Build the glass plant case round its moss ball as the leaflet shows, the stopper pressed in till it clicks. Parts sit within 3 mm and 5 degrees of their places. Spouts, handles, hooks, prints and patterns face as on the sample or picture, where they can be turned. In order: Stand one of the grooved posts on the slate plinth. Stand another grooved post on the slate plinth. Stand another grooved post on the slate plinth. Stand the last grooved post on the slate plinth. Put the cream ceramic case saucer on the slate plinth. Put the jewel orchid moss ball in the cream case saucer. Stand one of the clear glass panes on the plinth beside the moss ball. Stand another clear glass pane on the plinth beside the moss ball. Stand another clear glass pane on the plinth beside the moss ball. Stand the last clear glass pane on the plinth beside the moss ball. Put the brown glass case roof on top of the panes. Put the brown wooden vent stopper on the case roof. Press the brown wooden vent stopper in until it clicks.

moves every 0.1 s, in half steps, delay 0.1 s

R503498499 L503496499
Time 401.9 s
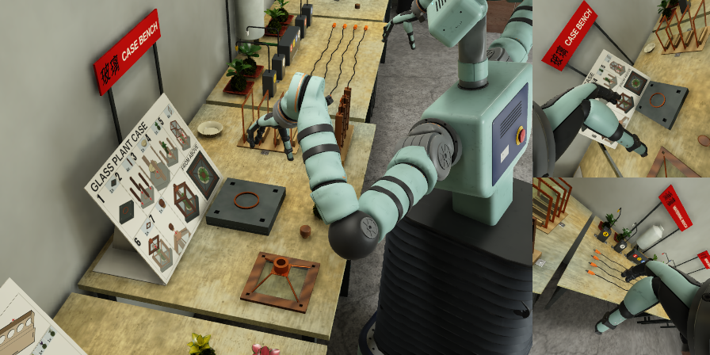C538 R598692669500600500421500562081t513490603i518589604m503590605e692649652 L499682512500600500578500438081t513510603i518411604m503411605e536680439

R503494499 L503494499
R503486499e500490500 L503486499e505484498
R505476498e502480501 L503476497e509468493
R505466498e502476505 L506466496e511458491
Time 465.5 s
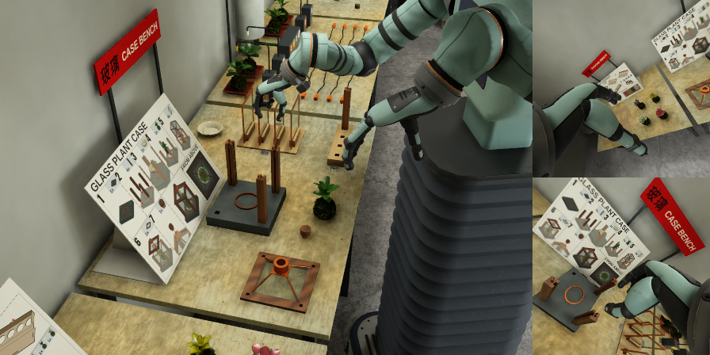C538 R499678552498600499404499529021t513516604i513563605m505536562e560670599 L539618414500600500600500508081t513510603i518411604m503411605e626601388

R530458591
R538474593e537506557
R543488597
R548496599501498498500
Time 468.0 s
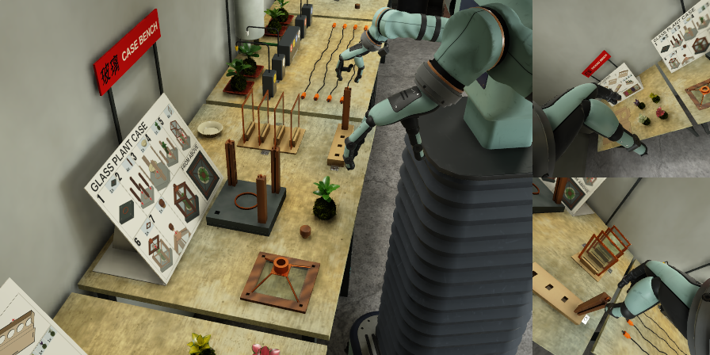C538 R556703632499600500403499526021t513516604i513563605m505536562e652664623 L539618414500600500600500508081t513510603i518411604m503411605e626601388

hold
hold
hold
R496500499
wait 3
R500502500
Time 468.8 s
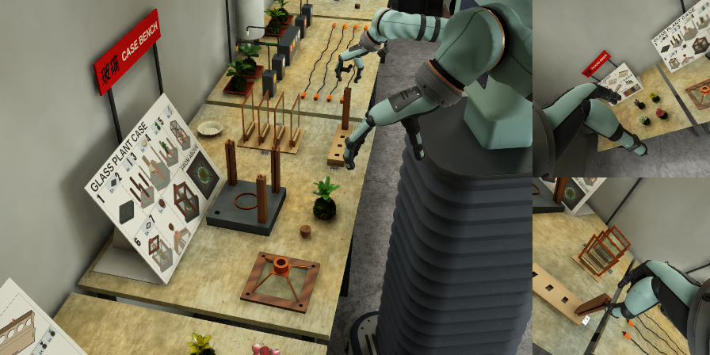C538 R556703632499600500403499526021t513516604i513563605m505536562e652665623 L539618414500600500600500508081t513510603i518411604m503411605e626601388

R500508500501502498500
R498518499
R498528499
R500532500
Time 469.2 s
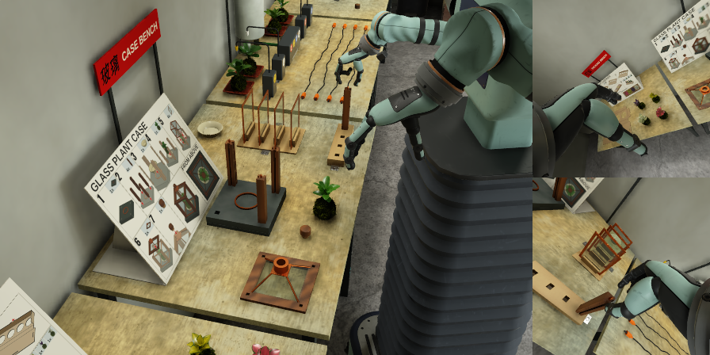C538 R556707632500600500404500526021t513516604i513563605m505536562e651666621 L539618414500600500600500508081t513510603i518411604m503411605e626601388

R500530500t500502500i500498500
R500520500t500505500i500496500
R500510500
Rt500504500i500496500
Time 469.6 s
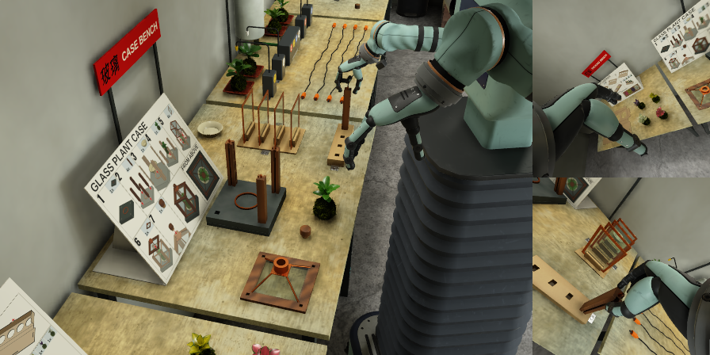C538 R556712632500600500404500526016t513519604i513560605m505536562e651668619 L539618414500600500600500508081t513510603i518411604m503411605e626601388

Rt500504500i500496500
R497498501i500496500
Rt500504500i500496500
Rt500504500i500496500
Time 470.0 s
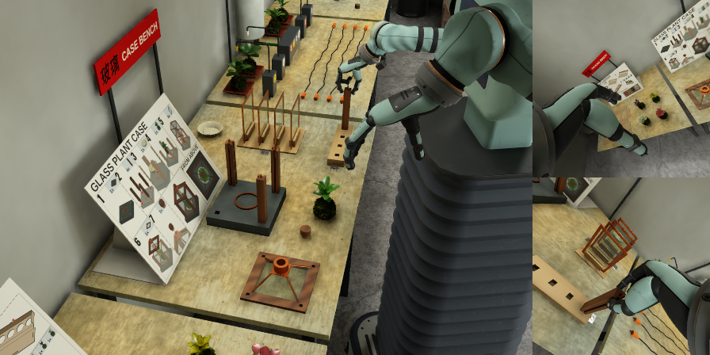C538 R556712632500600500404500526010t513523604i513556605m505536562e651668619 L539618414500600500600500508081t513510603i518411604m503411605e626601388

Ri500496500
Rt499500500i500499500
Rt500508497i501491497m500500499
Rt502518494i503483494m500500497
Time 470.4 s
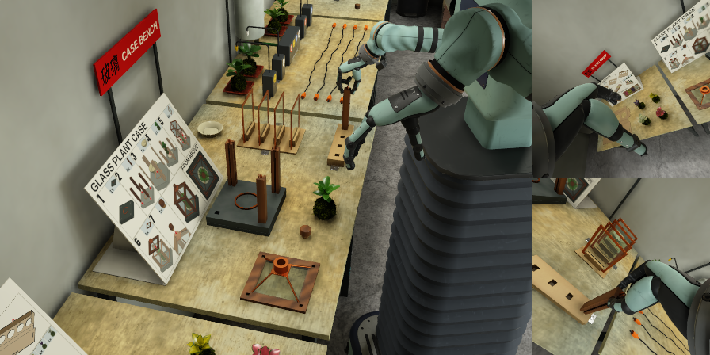C538 R556712632500600500404500526008t513524604i513554605m505536562e651668619 L539618414500600500600500508081t513510603i518411604m503411605e626601388

Rt503523491i504478491
R499492502m500500497
R500486500t502522491i503478491m500500497
R500478500i504478491
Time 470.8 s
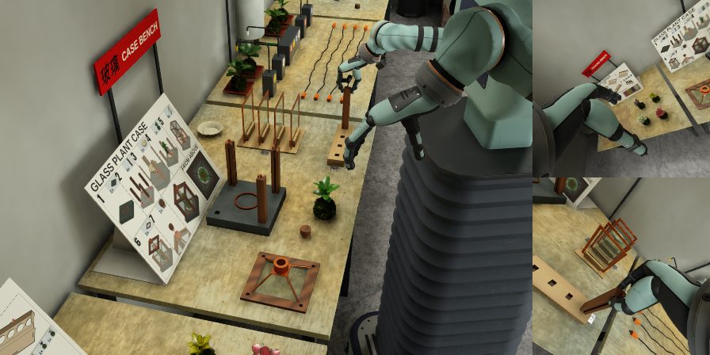C538 R556711632500600500404500526006t513526604i515553605m505536558e651667620 L539618414500600500600500508081t513510603i518411604m503411605e626601388

R499472502m500500497
R500474500t502522491
R500484500
R500492500t504522491m500500498
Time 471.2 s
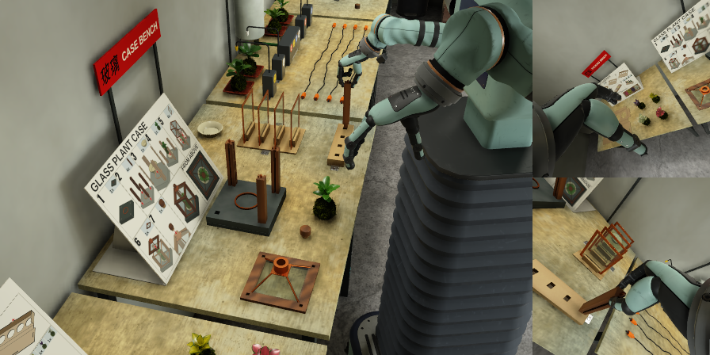C538 R556707632500600500404500526006t512526604i513553605m505536555e651666622 L539618414500600500600500508081t513510603i518411604m503411605e626601388

hold
hold
R499494502t503520492i503480491m500501499
R497490501t502518494i503482493m500501499
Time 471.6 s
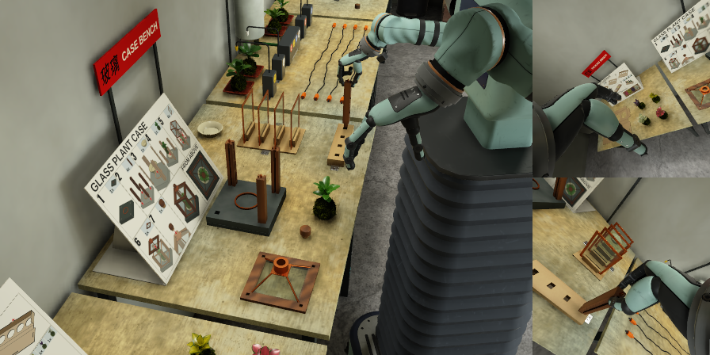C538 R556706632500600500404500526006t514526604i513553605m505537554e651666622 L539618414500600500600500508081t513510603i518411604m503411605e626601388

R494482494t502516495i503484494
R486476485t501515495i502485495
R467478465t501514495i502486495e464524500
R449482446t501513496i502487496e441540494
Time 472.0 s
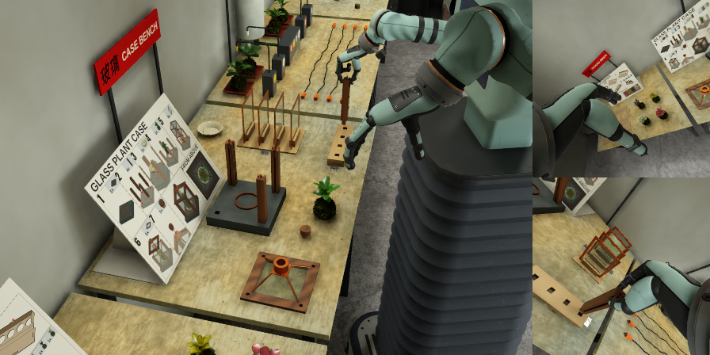C538 R552702628500600500404500526007t514526604i513553605m505537553e647668623 L539618414500600500600500508081t513510603i518411604m503411605e626601388

R434488433498502499500i502487496
R427494424i502488496
R424496421t501512496
R426496421
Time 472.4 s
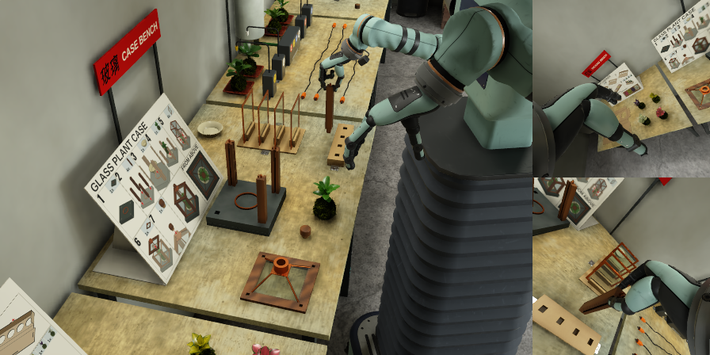C538 R537701611500600500404500528007t514526604i513553605m505537553e628679619 L539618414500600500600500508081t513510603i518411604m503411605e626601388

R428494420
R428494420
R428494422t501512497
R428494422
